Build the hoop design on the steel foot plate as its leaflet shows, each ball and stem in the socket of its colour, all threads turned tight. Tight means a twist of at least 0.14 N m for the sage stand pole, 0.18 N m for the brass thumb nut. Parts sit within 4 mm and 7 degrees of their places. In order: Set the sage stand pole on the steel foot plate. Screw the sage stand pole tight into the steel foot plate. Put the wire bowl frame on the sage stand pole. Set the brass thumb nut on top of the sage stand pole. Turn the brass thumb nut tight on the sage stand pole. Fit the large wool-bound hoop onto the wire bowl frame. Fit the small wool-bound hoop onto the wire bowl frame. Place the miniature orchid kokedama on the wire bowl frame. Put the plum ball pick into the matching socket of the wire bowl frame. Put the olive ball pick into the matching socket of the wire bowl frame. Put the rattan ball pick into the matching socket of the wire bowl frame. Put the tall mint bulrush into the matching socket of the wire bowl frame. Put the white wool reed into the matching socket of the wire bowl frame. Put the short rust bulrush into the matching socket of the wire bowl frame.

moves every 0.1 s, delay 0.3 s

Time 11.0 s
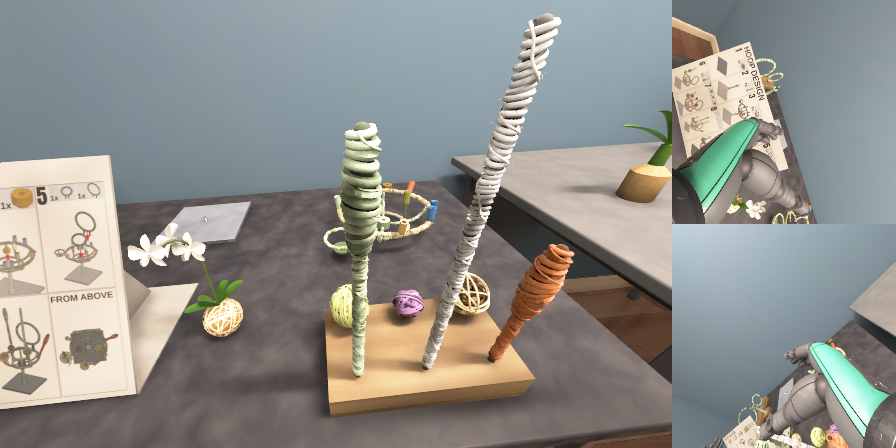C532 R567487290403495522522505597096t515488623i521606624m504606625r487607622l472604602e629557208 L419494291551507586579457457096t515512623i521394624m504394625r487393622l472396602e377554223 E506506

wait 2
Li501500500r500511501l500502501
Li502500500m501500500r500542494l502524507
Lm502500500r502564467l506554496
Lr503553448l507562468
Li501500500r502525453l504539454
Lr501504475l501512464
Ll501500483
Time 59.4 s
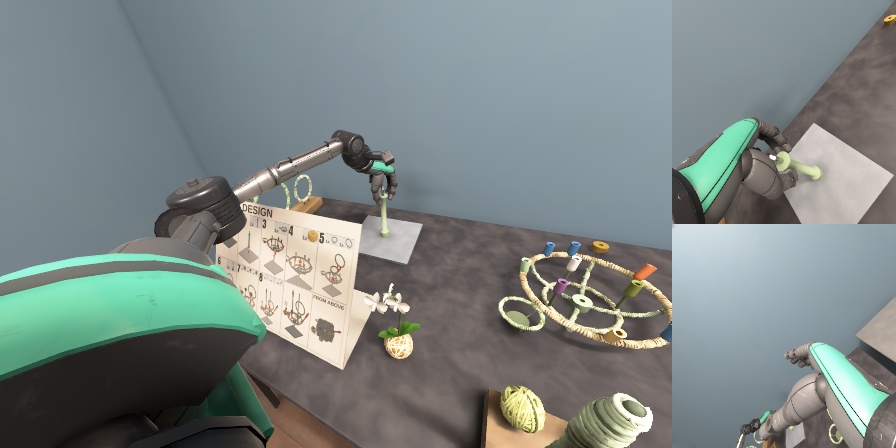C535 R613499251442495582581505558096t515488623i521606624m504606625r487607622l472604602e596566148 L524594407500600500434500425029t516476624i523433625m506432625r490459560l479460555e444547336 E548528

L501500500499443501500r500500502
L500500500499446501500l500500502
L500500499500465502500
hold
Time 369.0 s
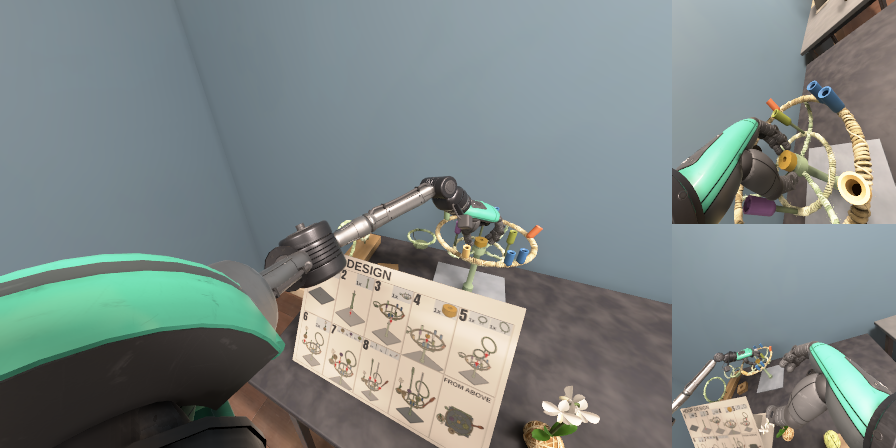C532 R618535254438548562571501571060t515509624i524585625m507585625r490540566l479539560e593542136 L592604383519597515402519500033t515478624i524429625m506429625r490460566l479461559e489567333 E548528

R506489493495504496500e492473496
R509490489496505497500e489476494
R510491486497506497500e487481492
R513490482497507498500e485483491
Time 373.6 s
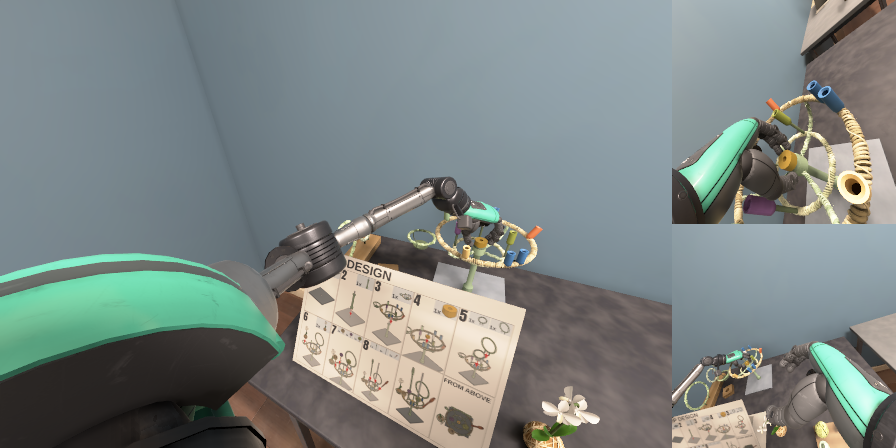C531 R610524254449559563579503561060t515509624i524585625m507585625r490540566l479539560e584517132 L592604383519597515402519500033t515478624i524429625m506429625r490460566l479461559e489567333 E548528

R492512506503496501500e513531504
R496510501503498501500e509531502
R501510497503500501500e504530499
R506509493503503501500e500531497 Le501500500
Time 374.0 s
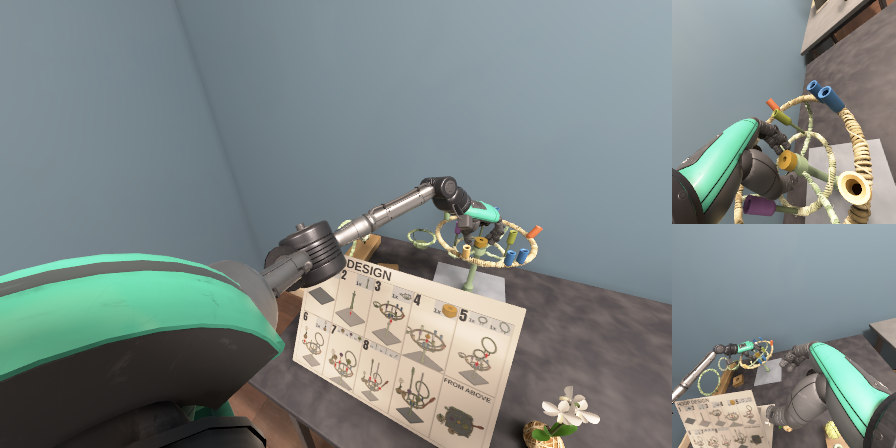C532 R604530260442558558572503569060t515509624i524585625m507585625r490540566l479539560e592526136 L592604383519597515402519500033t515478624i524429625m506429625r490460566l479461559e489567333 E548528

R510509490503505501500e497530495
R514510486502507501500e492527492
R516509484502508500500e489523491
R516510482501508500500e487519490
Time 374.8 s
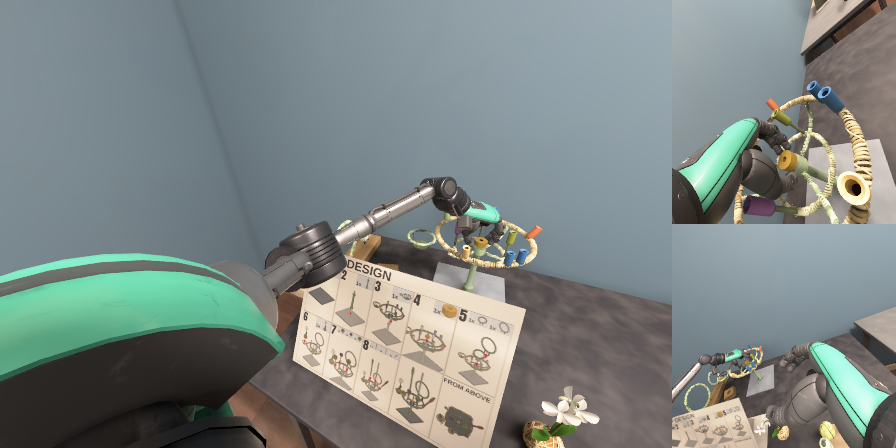C531 R613538251450553569581500559060t515509624i524585625m507585625r490540566l479539560e589550132 L592604383519597515402519500033t515478624i524429625m506429625r490460566l479461559e489567333 E548528

R508506488499505500500e491505494
R506503492499503499500e495502497
hold
hold
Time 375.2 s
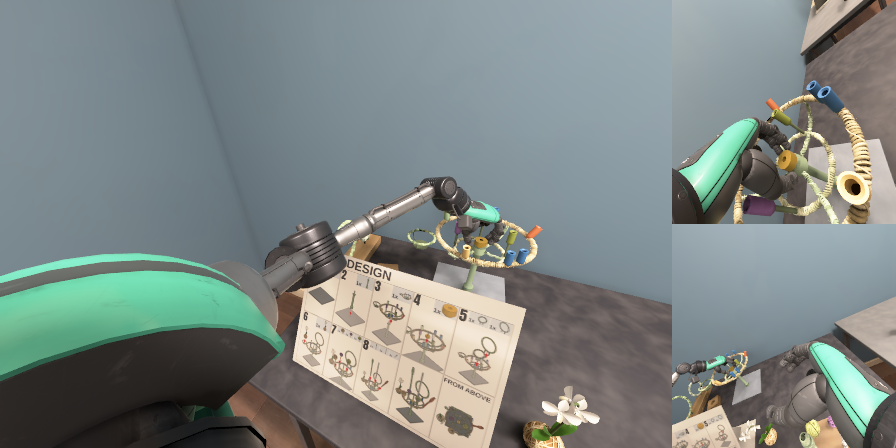C531 R619542244459554573587500549060t515509624i524585625m507585625r490540566l479539560e584554129 L592604383519597515402519500033t515478624i524429625m506429625r490460566l479461559e489567333 E548528

R500499500
hold
hold
L501491499501501499500t500501500i500498500m501499500
L501481499501502499500
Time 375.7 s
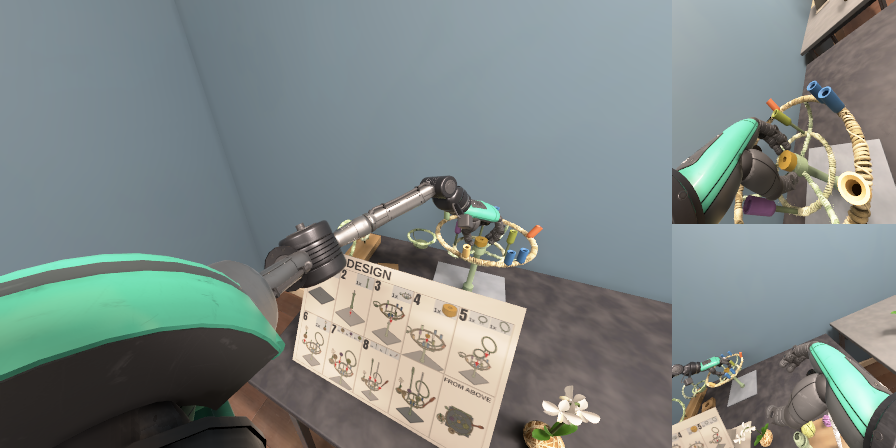C532 R620542243460555574588500548060t515509624i524585625m507585625r490540566l479539560e582554127 L591604383519597515402519500033t515478624i524429625m506429625r490460566l479461559e489567333 E548528

L500472499
L500467500
L500463500
L500461500
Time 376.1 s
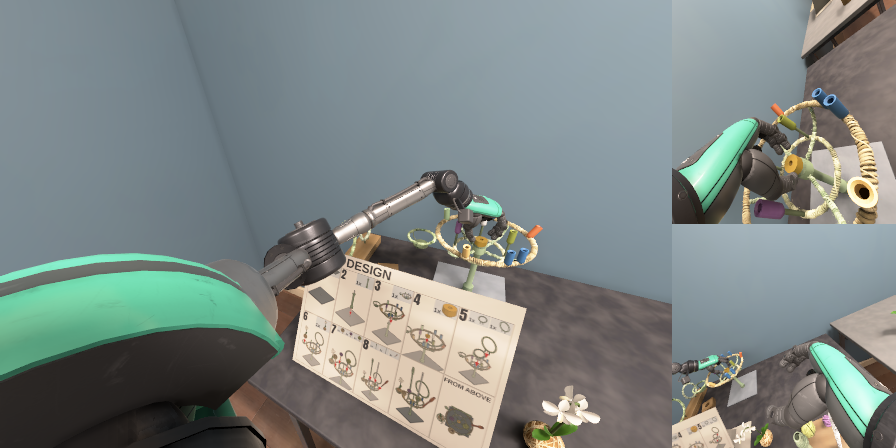C532 R620542243460555574588500548060t515509624i524585625m507585625r490540566l479539560e582554127 L592599382520597516402520502035t515478624i524428625m507428625r490460566l479461559e488566333 E548528

L500464500
L500470499
L500476499
L500481500
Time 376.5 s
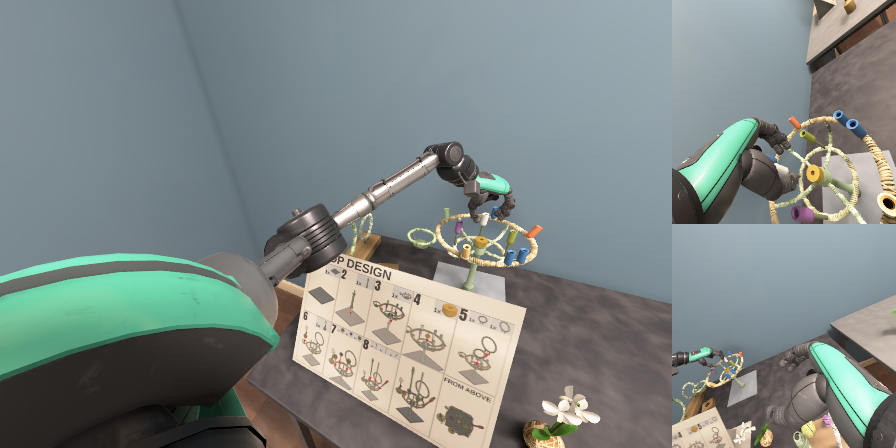C532 R620542243460555574588500548060t515509624i524585625m507585625r490540566l479539560e582554128 L592583383520597516402520502036t515478624i524427625m507428625r490460566l479461559e489560335 E548528

L500489500
hold
hold
hold
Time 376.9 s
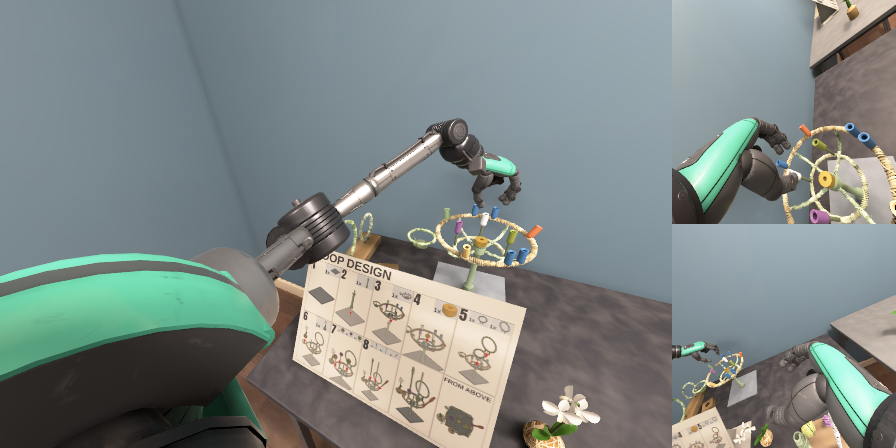C532 R620542243460555574588500548060t515509624i524585625m507585625r490540566l479539560e582554128 L592574382520597516402520502036t515478624i524427625m507428625r490460566l479461559e491556336 E548528

hold
R500499500 L499499500
R499493499e501505504 L499493500e503497497
R499484499e503506508 L499483500e507491491
R499476499e504500510 L500475499e510484488
R499476499500501500500e505497511 L500475499e511482488
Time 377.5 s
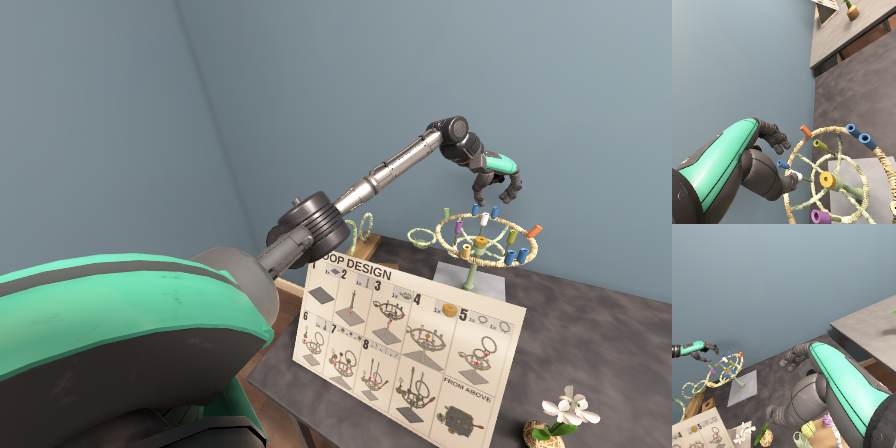C531 R620542243460555574588500548060t515509624i524585625m507585625r490540566l479539560e582554128 L592573382520597516402520502036t515478624i524427625m507428625r490460566l479461559e491555336 E548528

R500479500e505499512 L500480500e510484489
R501484501500500500500e503501513 L500486500e509486489
Re501506513 L501495501e507491490
R500499501e501508509 Le505497495
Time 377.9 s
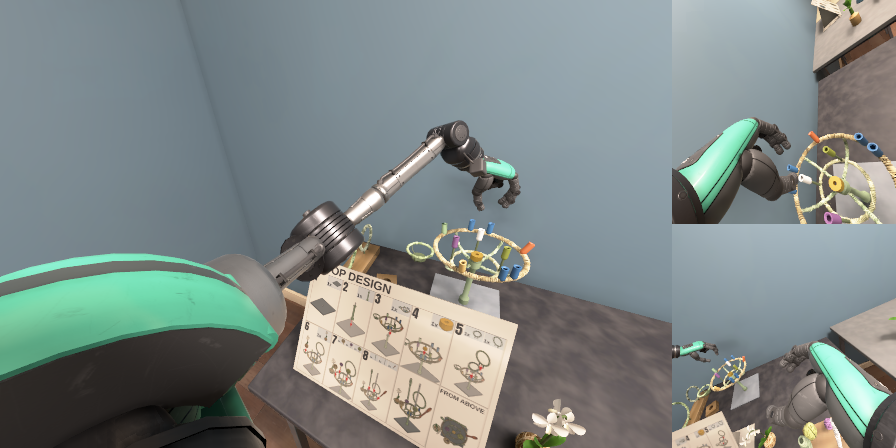C530 R622541245461554574588499547060t515509624i524585625m507585625r490540566l479539560e587564134 L595572385521597516402521502036t515478624i524427625m507428625r490460566l479461559e498558334 E548528

Re501506504 L500503500
hold
hold
L499495500499497499500
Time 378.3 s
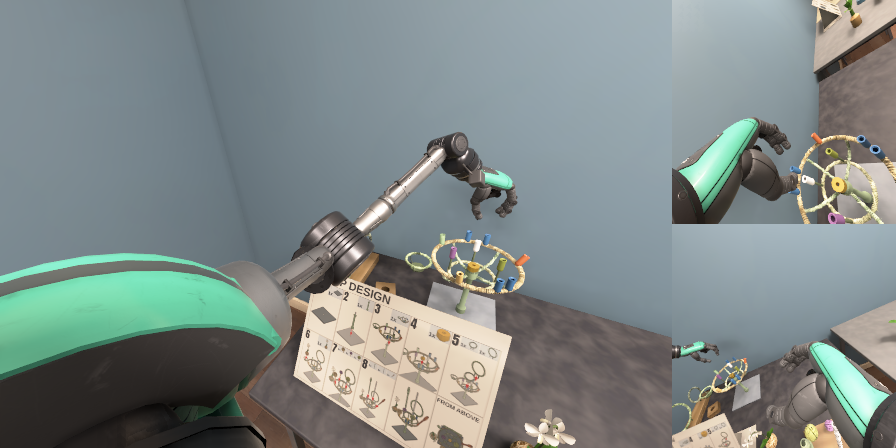C530 R624544246460554574588500547060t515509624i524585625m507585625r490540566l479539560e589571140 L596576386520597516402520502036t515478624i524427625m507428625r490460566l479461559e502559332 E548528

L499492499498494498500
L499489500498491497500
L498488500498488497500
L495487501497485496500
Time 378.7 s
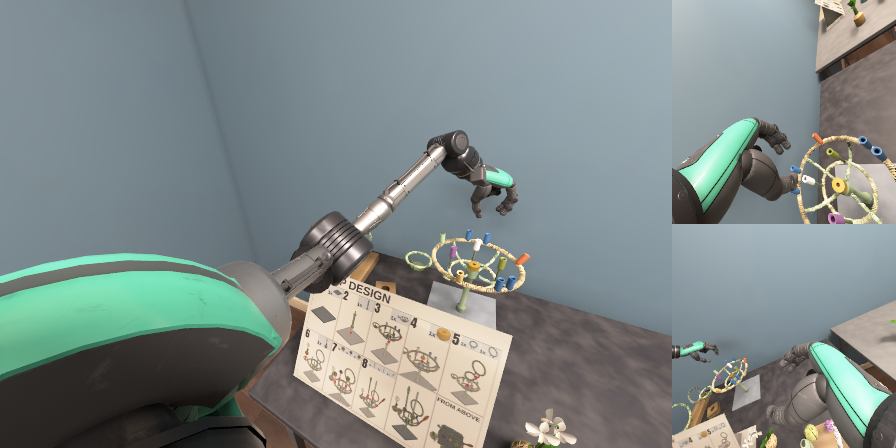C530 R624543246461554574588500547060t515509624i524585625m507585625r490540566l479539560e589571140 L596574386521597515402521499036t515478624i524427625m507428625r490460566l479461559e502560332 E548528

L491486501497483495500
L487487502497482494500
L484489502496482494500
L481491502496482495500
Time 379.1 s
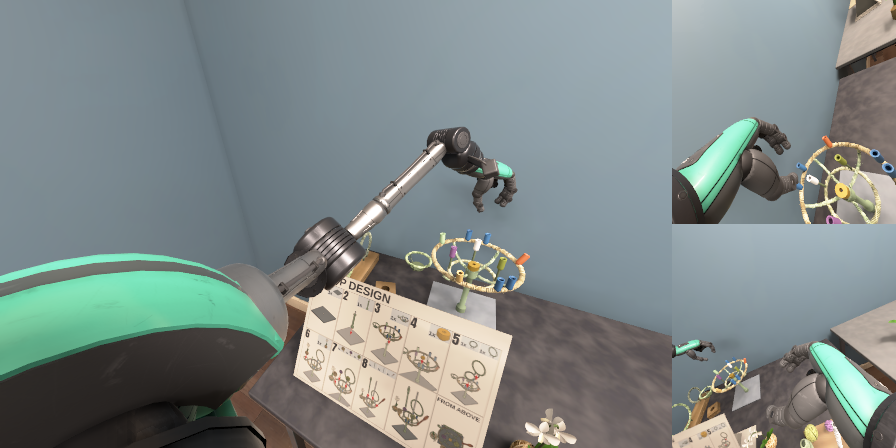C530 R624543246461554574588500547060t515509624i524585625m507585625r490540566l479539560e589571140 L595569386523596516406526480036t515478624i524427625m507428625r490460566l479461559e498563333 E548528

L477493503496482495500
L473495504496482495500
L470498504496481495500
L467499505496481495500
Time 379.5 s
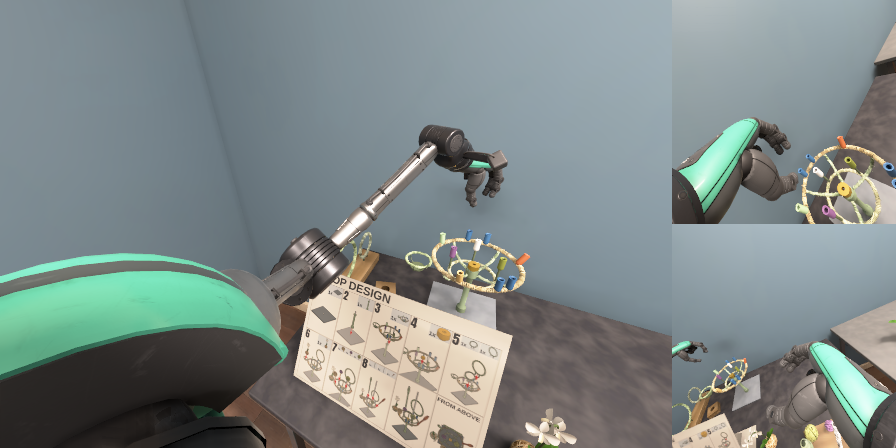C530 R624543246461554574588500547060t515509624i524585625m507585625r490540566l479539560e589571140 L588565387527595518417532454036t515478624i524427625m507428625r490460566l479461559e492568334 E548528

L466500505496482495500
L465500505496482495500
L465500504496482495500
L465501504496482495500
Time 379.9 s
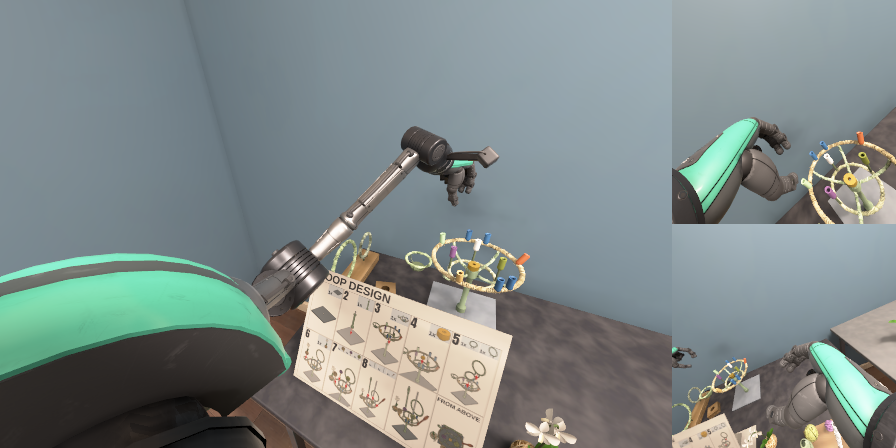C530 R624543246461554574588500547060t515509624i524585625m507585625r490540566l479539560e589571140 L575564389530593521436535432036t515478624i524427625m507428625r490460566l479461559e482574334 E548528

L466501505496482495500
L466501505496482495500
L466501504496482496500
L466503504496481496500
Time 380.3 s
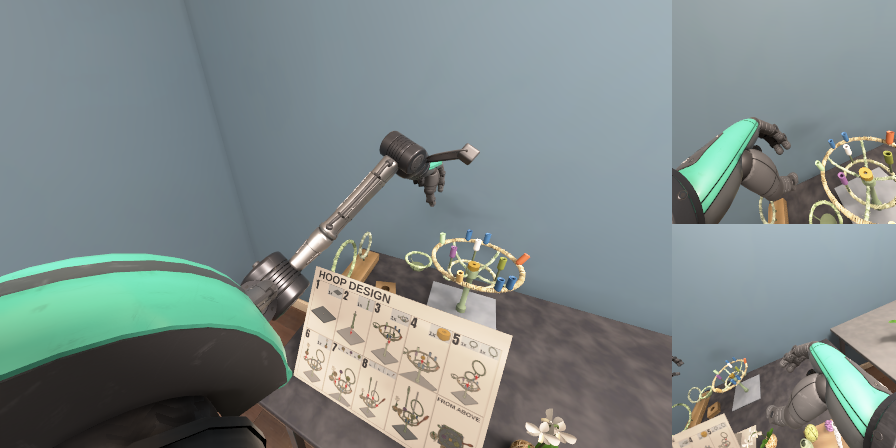C530 R624543246461554574588500547060t515509624i524585625m507585625r490540566l479539560e589571140 L560564390532592524459536416036t515478624i524427625m507428625r490460566l479461559e473579332 E548528

L467505505496481495500
L468508505495482495500
L469511504495482495500
L470513504496482495500
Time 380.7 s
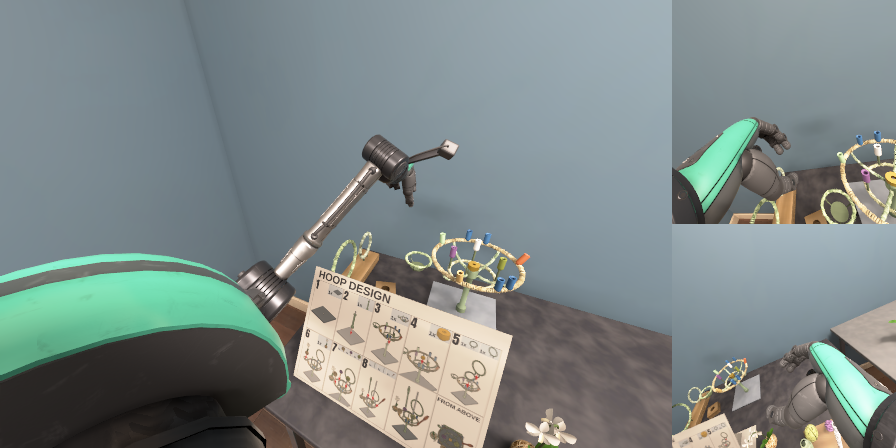C530 R624543246461554574588500547060t515509624i524585625m507585625r490540566l479539560e589571140 L546564392532590528487534407036t515478624i524427625m507428625r490460566l479461559e466583330 E548528

L471516504496482496500
L472518503495481496500
L473520503495481495500
L474522503496482495500
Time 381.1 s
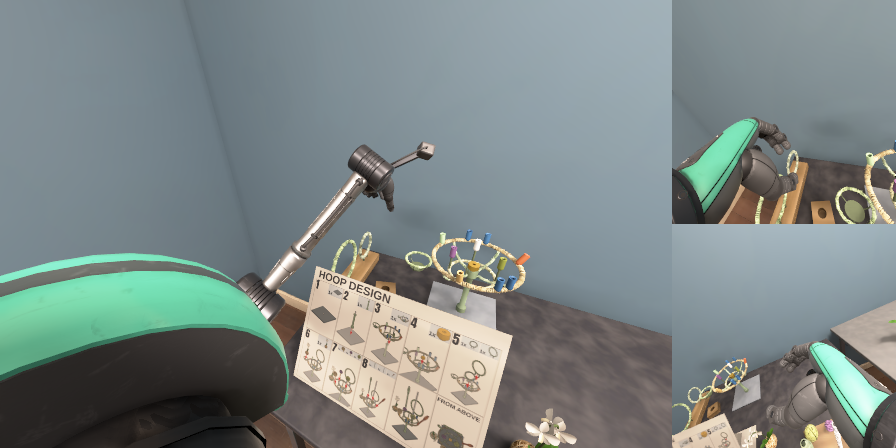C530 R624543246461554574588500547060t515509624i524585625m507585625r490540566l479539560e589571140 L533568394533589532514529405036t515478624i524427625m507428625r490460566l479461559e461587327 E548528

L475524504496482496500e493509490
L475524504496481495500e494508490
L474524503496481495500
L474523502496482495500
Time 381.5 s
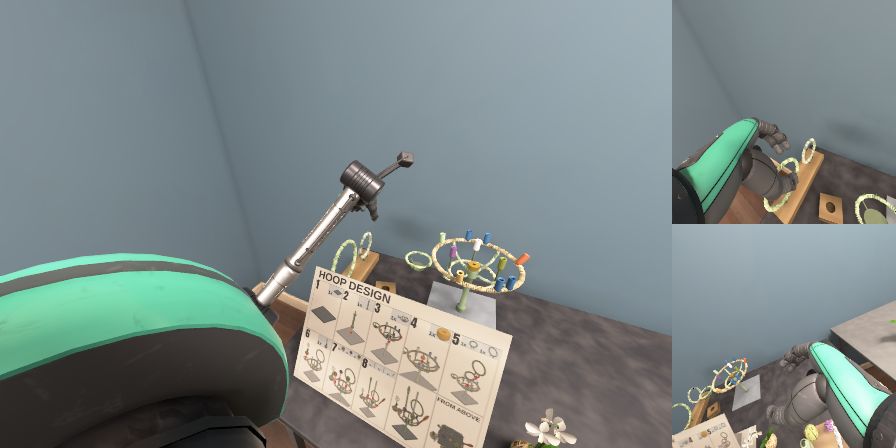C530 R624543246461554574588500547060t515509624i524585625m507585625r490540566l479539560e589571140 L521577395531588535541521411036t515478624i524427625m507428625r490460566l479461559e458592322 E548528

L475523503496482495500
L476522503496482495500
L477522503496483496500
L480522503496485496500
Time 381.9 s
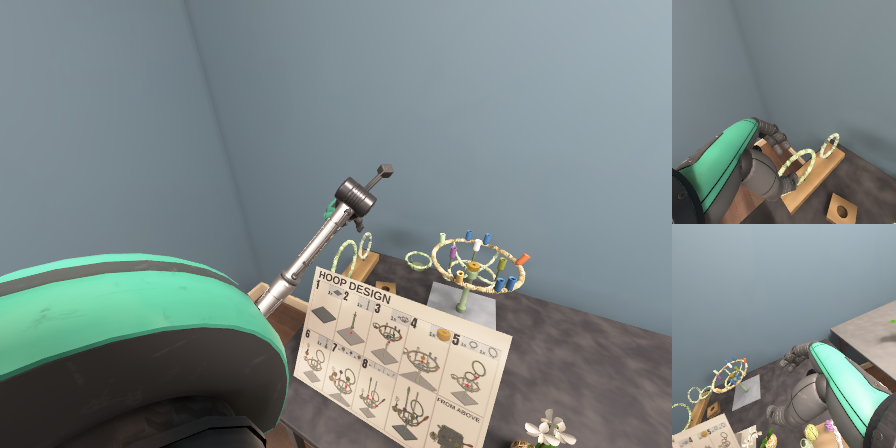C530 R624543246461554574588500547060t515509624i524585625m507585625r490540566l479539560e589571140 L510587397528588538565512425036t515478624i524427625m507428625r490460566l479461559e456596318 E548528

L483523504497487496500
L488524505498490497500
L492524506499492499500e499503495
L497520505
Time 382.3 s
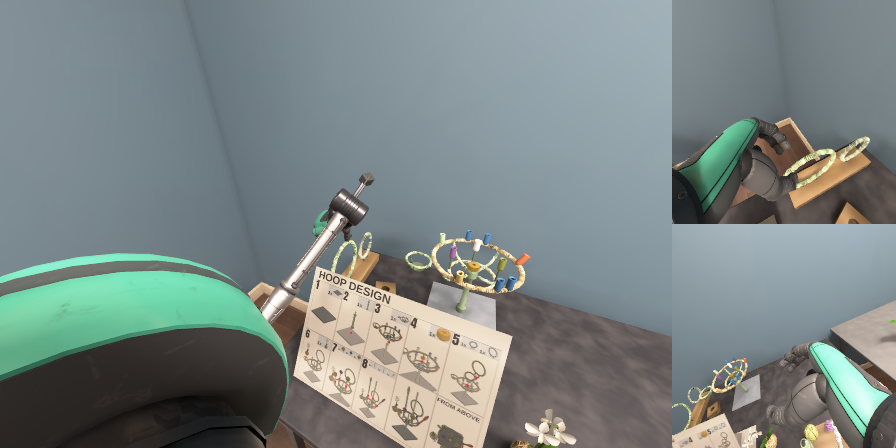C530 R624543246461554574588500547060t515509624i524585625m507585625r490540566l479539560e589571140 L501597398525588540581503442036t515478624i524427625m507428625r490460566l479461559e457599314 E548528

L500515504500498500500
L501508502
hold
hold
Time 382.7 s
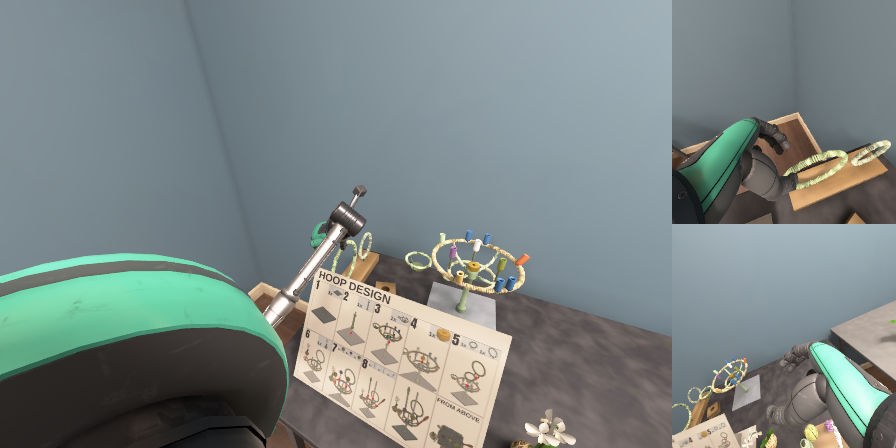C530 R624543246461554574588500547060t515509624i524585625m507585625r490540566l479539560e589571140 L498606401523588541587500450036t515478624i524427625m507428625r490460566l479461559e457601311 E548528

hold
L501506503t500496500i500504500m500505500
L503513506
L504517507501501500500i500504500
L505516507t500496500
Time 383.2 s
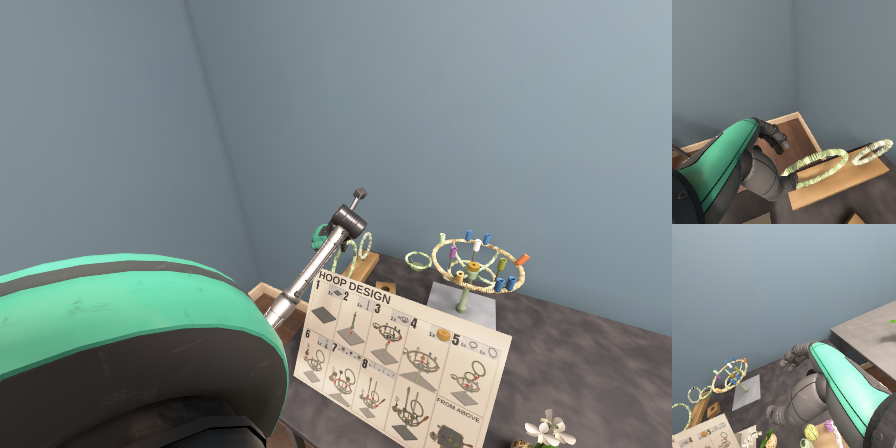C530 R624543246461554574588500547060t515509624i524585625m507585625r490540566l479539560e589571140 L498608401523588541587500450036t515478624i524427625m507428625r490460566l479461559e457602311 E548528

L504514506t501487497i499506499m499506498r500500498l500500498
L502510504501500500500t500501500i500501500m500501500r500500501l501500500
L501505502t501493499i500505499m500504499r500500499l500500499
Lt499506502i501498501m500497501r500500501l500500501
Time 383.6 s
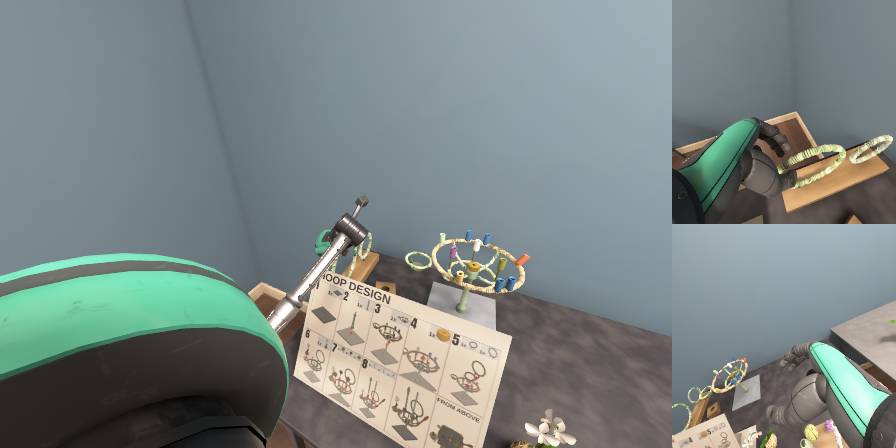C530 R624543246461554574588500547060t515509624i524585625m507585625r490540566l479539560e589571140 L500615404524588542586501450026t515473624i524432625m507433625r490460566l479461559e458602310 E548528

Ll500500501
hold
Lt500498500i500503500m500502500
Lt500494500i500506500m500505500
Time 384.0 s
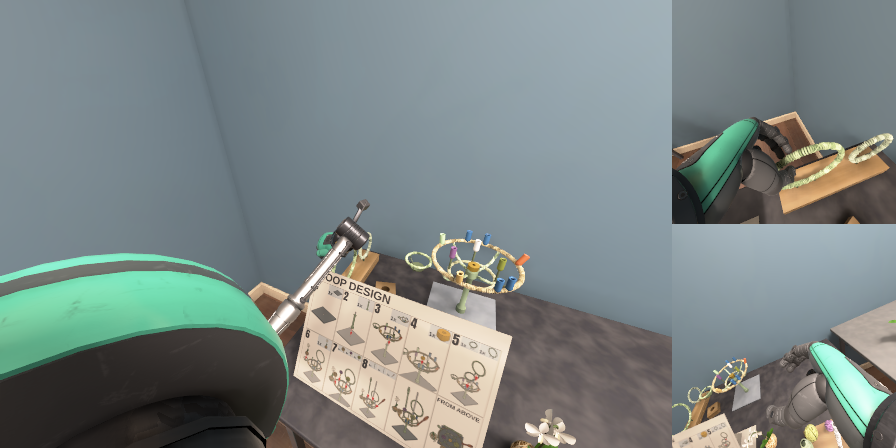C530 R624543246461554574588500547060t515509624i524585625m507585625r490540566l479539560e589571140 L501617405524588542586501450020t515470624i524435625m506435625r490460565l478461559e459603310 E548528

hold
Lt500496500i500506500m500505500
Lt500496500i500506500m500505500
Lt500496500i500506500m500505500
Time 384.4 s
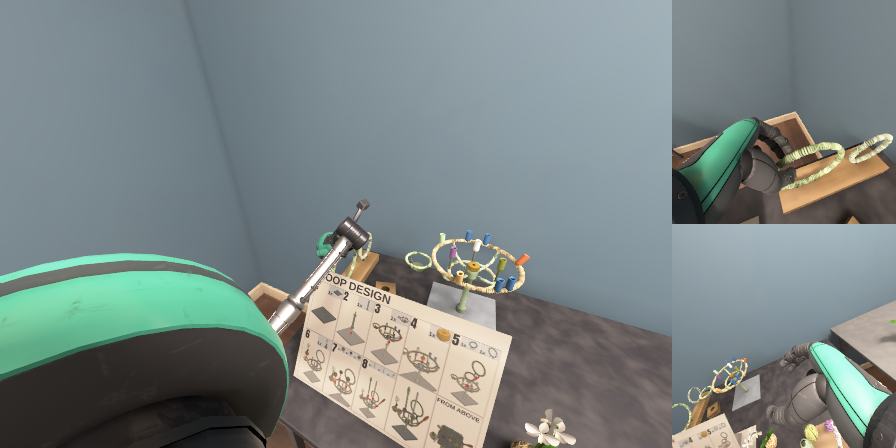C530 R624543246461554574588500547060t515509624i524585625m507585625r490540566l479539560e589571140 L501616405524587542586501450017t515469624i524437626m506437625r490460566l479461560e459603310 E548528

Lt500498500i500506500m500505500
Li499503499m500501500
Lt501488496i498506498m500504498r500500499l500500499
Lt503476491i497510495m499508495r500500497l501500497
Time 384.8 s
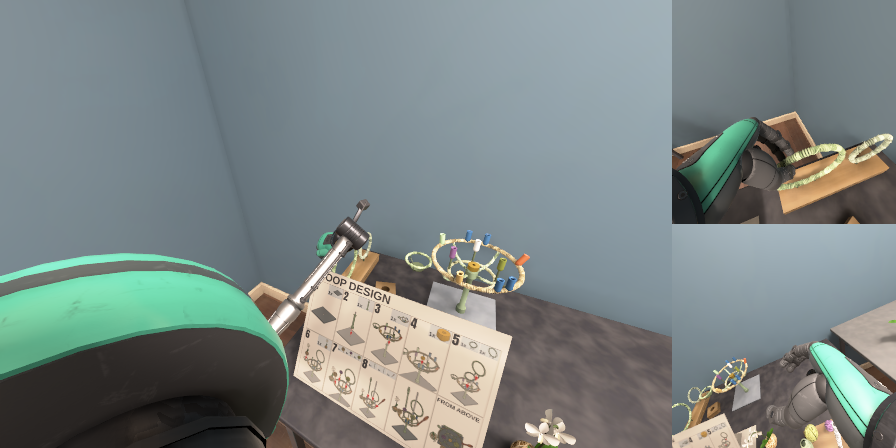C530 R624543246461554574588500547060t515509624i524585625m507585625r490540566l479539560e589571140 L501616405524587542586501450009t515466625i524443626m506442625r490460566l479461560e459603310 E548528

Lt504470487i497514494m499512494
Lt504472488m499512494r500500497
Li497514494r500500497l501500497
Lt503475489
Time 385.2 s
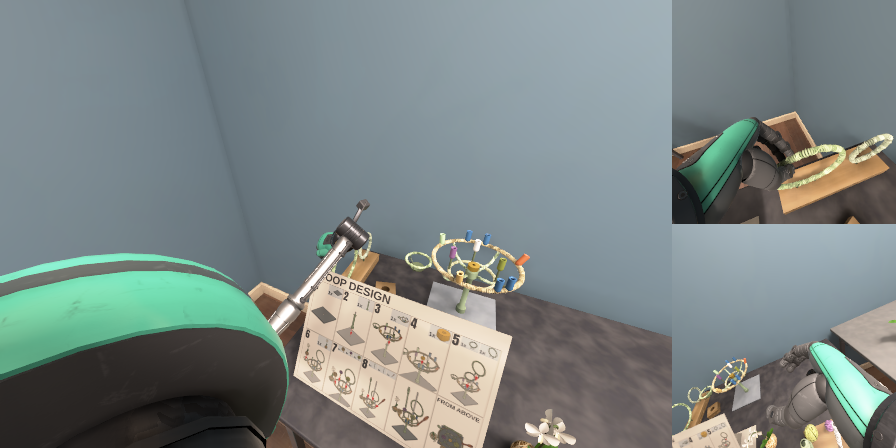C530 R624543246461554574588500547060t515509624i524585625m507585625r490540566l479539560e589571140 L501617405524587542586501450005t515464624i523444626m506443625r490460564l479461558e459603310 E548528

Li497514494r500500497
L500498500r500499497l500500498
L500491500
L499482500
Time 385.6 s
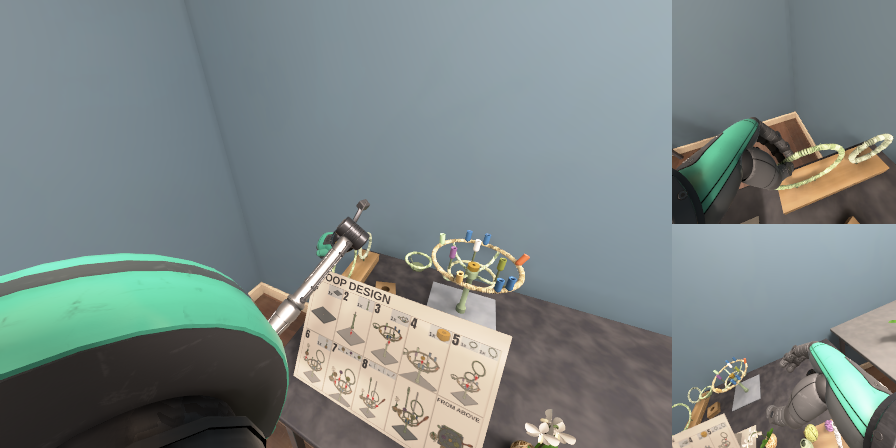C530 R624543246461554574588500547060t515509624i524585625m507585625r490540566l479539560e589571140 L501616405524587542586501450002t515462623i523445625m506445624r490460561l479461555e459603310 E548528

L499472500500501500500r500499498l500499498
L499466503500503500500e499491514
L498460512500508500500e496486519
L495457521499514500500r499499499l500499499e494482521
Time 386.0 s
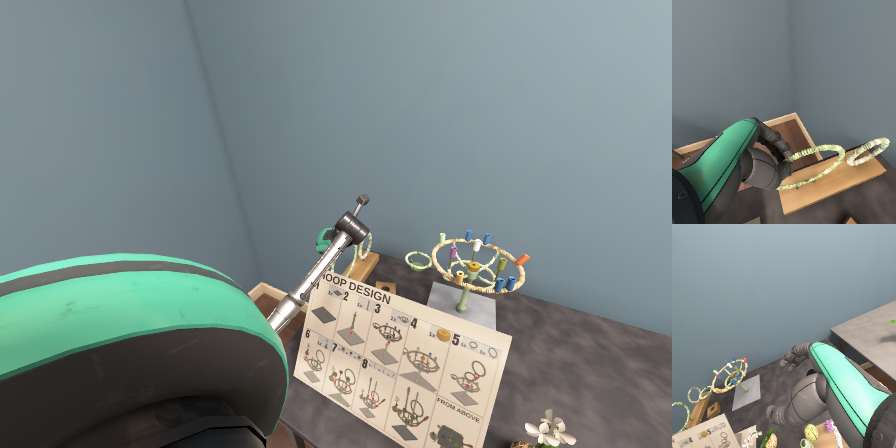C530 R624543246461554574588500547060t515509624i524585625m507585625r490540566l479539560e589571140 L500611405524587542586501450001t514461623i523446625m506445624r490459558l479461553e459602311 E548528

L494454526499518500500e494478522
L493454527500519500500e495476523
R500500500 L494454527500519500500e496474523
L494454527500519499500
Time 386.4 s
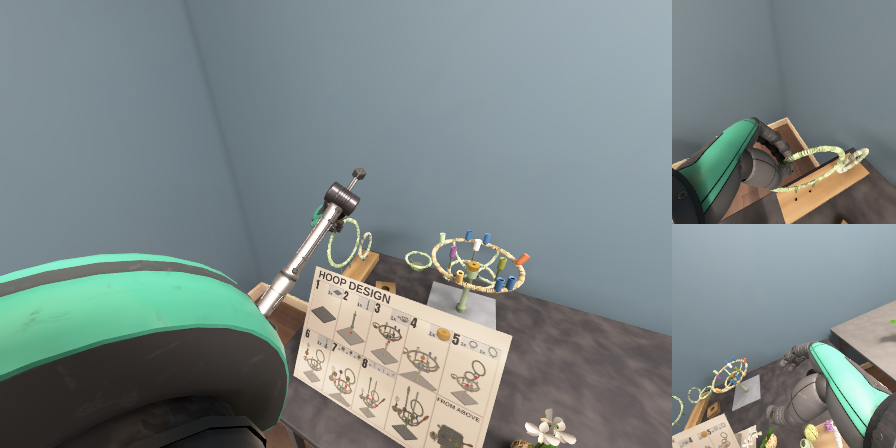C530 R624543246461554574588500547060t515509624i524585625m507585625r490540566l479539560e589571140 L499594411529588538578501437001t514461623i523446625m506445624r490458557l478459551e458596318 E548528

L494454528500519499500
L495454528500519500500
L495455528500519500500
L495456527501518499500
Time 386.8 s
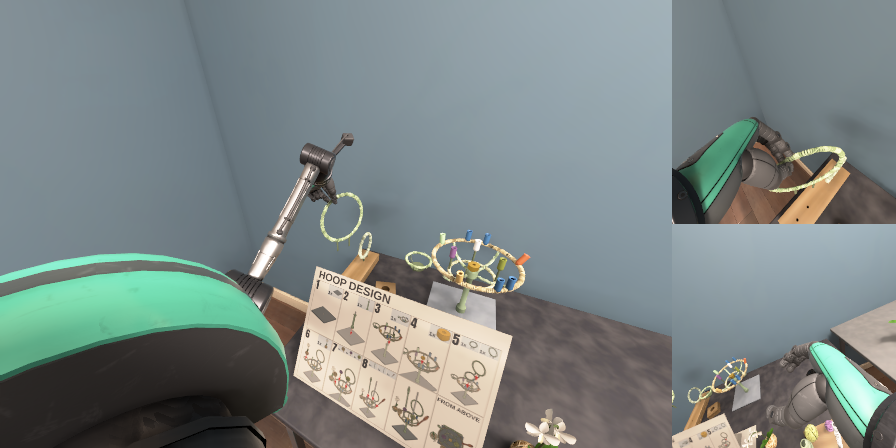C530 R624543246461554574588500547060t515509624i524585625m507585625r490540566l479539560e589571140 L497575422538588527558500418001t514461623i523446625m506445624r490458556l478459551e457585328 E548528

L496459524501516499500
L497463522501515500500
L498468519501513500500
L499473516500511500500
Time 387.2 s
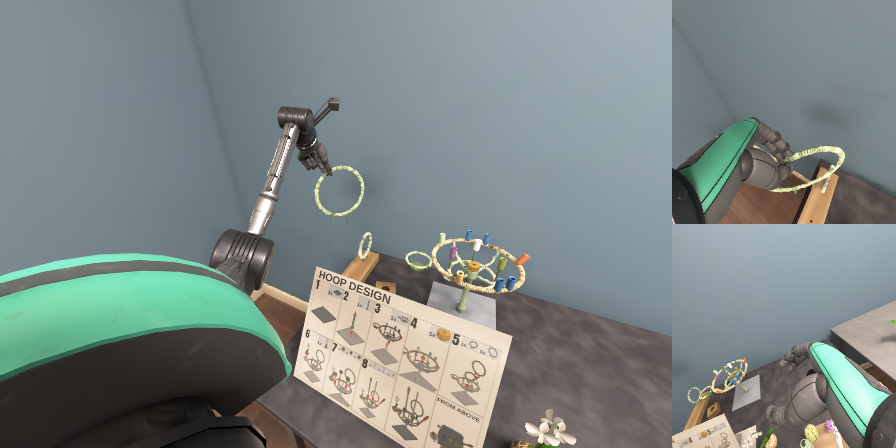C530 R624543246461554574588500547060t515509624i524585625m507585625r490540566l479539560e589571140 L495556434544588516534500406001t514461623i523446625m506445624r490458556l478459551e459568337 E548528

L499478513500508500500
L499483510501506500500
L500491506
L500497502501501500500
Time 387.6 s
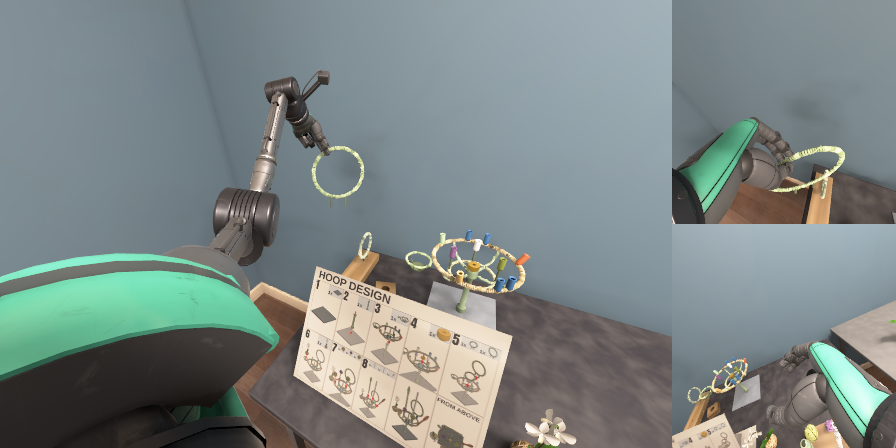C530 R624543246461554574588500547060t515509624i524585625m507585625r490540566l479539560e589571140 L493543441546588506516499401001t514461623i523446625m506445624r490458556l478459551e464549342 E548528

hold
hold
hold
hold
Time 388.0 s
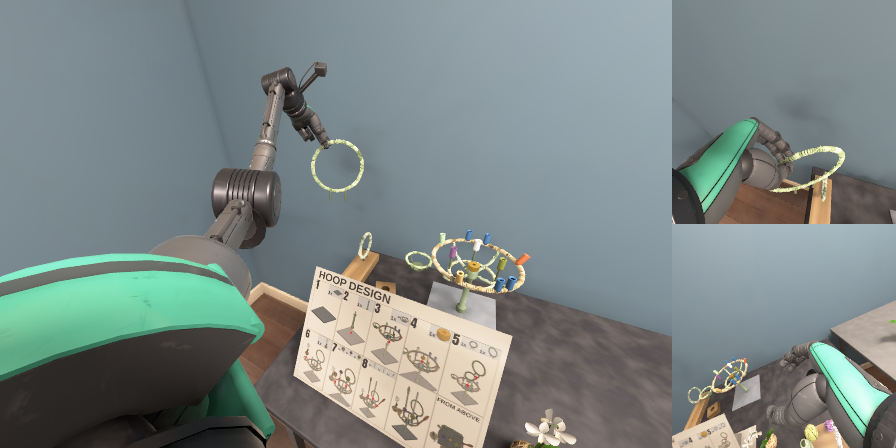C530 R624543246461554574588500547060t515509624i524585625m507585625r490540566l479539560e589571140 L493540443547588505512500401001t514461623i523446625m506445624r490458556l478459551e467541343 E548528

B499500497
B498502488
B496505475
B494507461
B491509450
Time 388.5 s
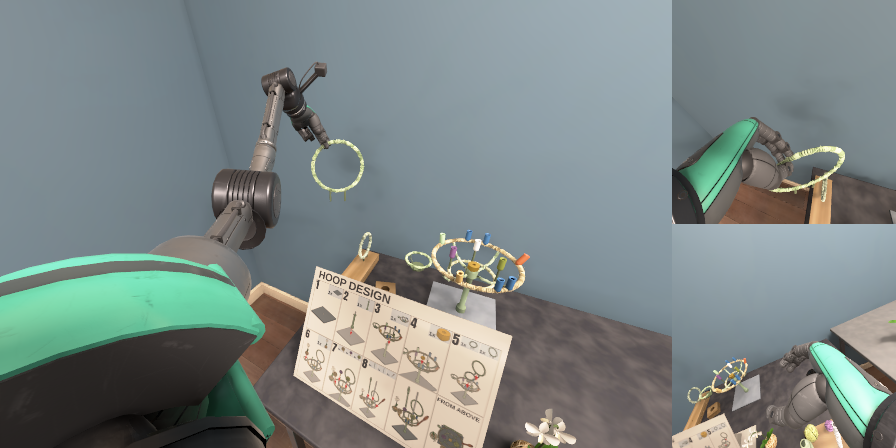C530 R624543246461554574588500547060t515509624i524585625m507585625r490540566l479539560e589571140 L493540443547588506512500401001t514461623i523446625m506445624r490458556l478459551e466541343 E548528

Lt502477490r500499499l500499500 B490511440
B488513432
B488514426
B487515423
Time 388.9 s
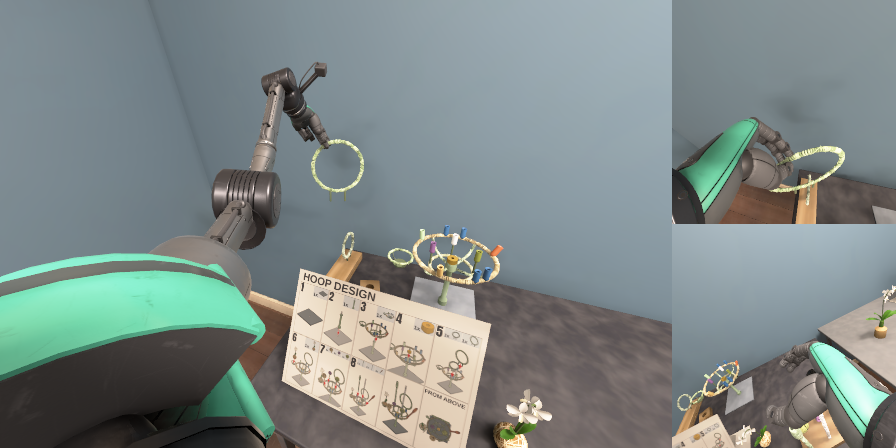C530 R624543246461554574588500547060t515509624i524585625m507585625r490540566l479539560e589571140 L493540443547588505512500401001t514461623i523446625m506445624r490458556l478459551e466541343 E548528

B487515423
B488514426
B489513431
B490511437
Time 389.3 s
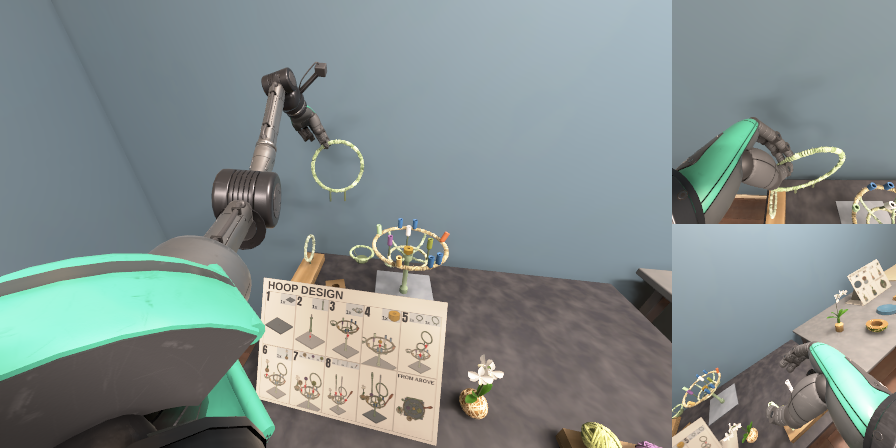C530 R624543246461554574588500547060t515509624i524585625m507585625r490540566l479539560e589571140 L493540443547588506512500401001t514461623i523446625m506445624r490457556l478458551e467541343 E548528

B491510447
B493508458
B495505471
B497502485
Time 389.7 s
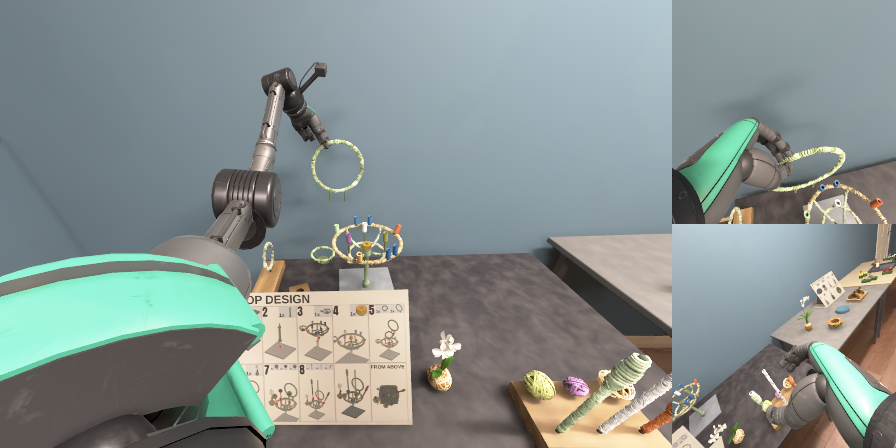C530 R624543246461554574588500547060t515509624i524585625m507585625r490540566l479539560e589571140 L493540443547588505512500401001t514461623i523446625m506445624r490457556l478458551e467541343 E548528

hold
hold
hold
hold
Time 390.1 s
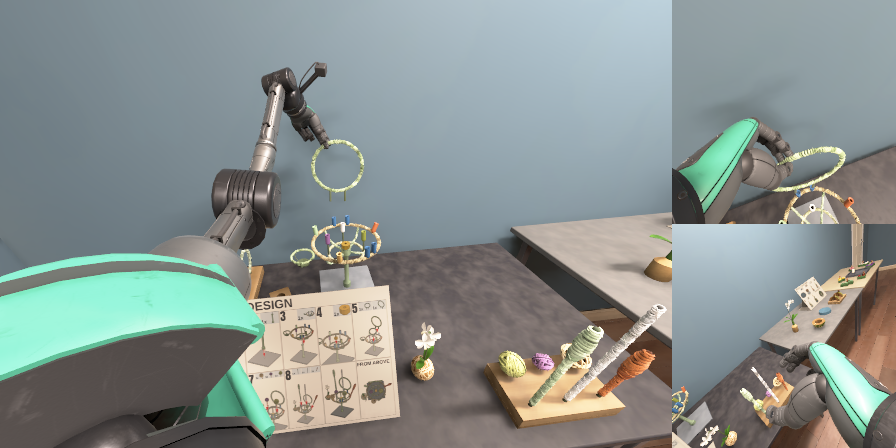C530 R624543246461554574588499547060t515509624i524585625m507585625r490540566l479539560e589571140 L493540443547588506512500401001t514461623i523446625m506445624r490457556l478458551e467541343 E548528

L499501500
L499505500501498499500
L498510500502496498500
L498517500502495497500
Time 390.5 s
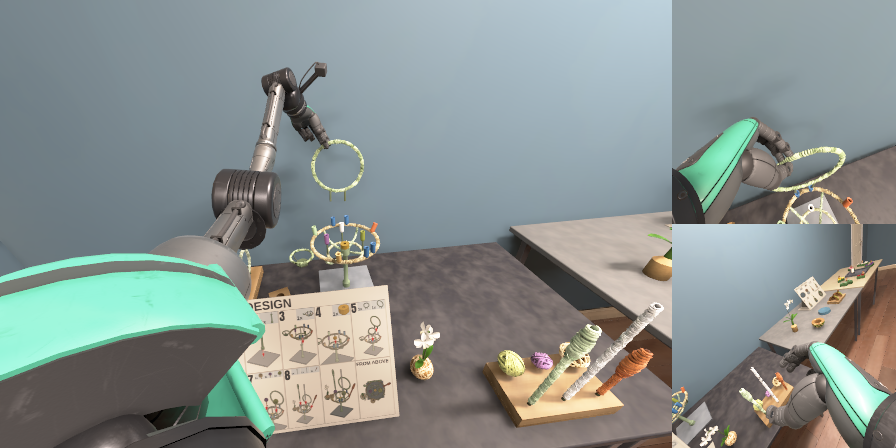C530 R624543246461554574588500547060t515509624i524585625m507585625r490540566l479539560e589571140 L493540443546588506512500401001t514461623i523446625m506445624r490457556l478458551e466541343 E548528

L497522500501496497500
L498523500501497498500
L499519500501498499500
L500515500
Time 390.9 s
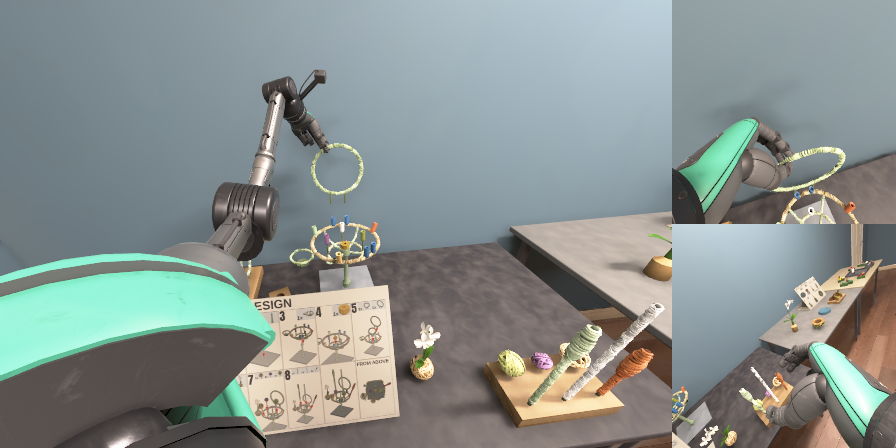C530 R624543246461554574588500547060t515509624i524585625m507585625r490540566l479539560e589571140 L492544443548587510517502401001t514461623i523446625m506445624r490457556l478458551e464548343 E548528

L500511500
hold
hold
hold
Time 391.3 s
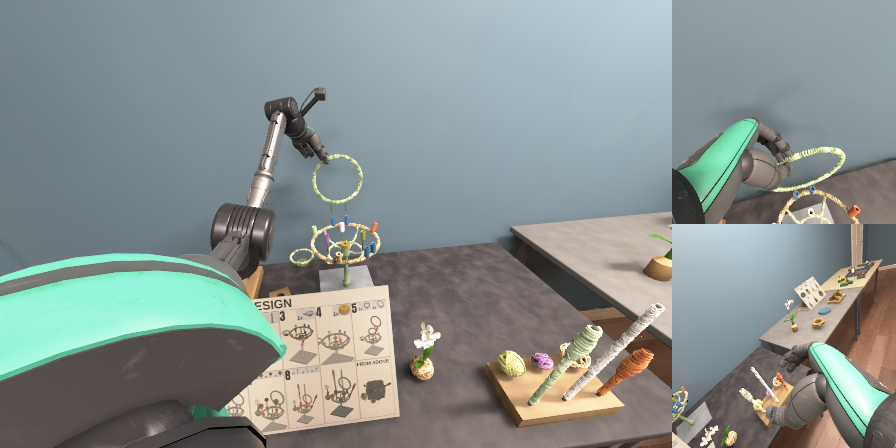C530 R624543246461554574588500547060t515509624i524585625m507585625r490540566l479539560e589571140 L492553443549586513520503402001t514461623i523446625m506445624r490457556l478458551e462557341 E548528

L499500499
hold
L500502500500499499500
L501504500
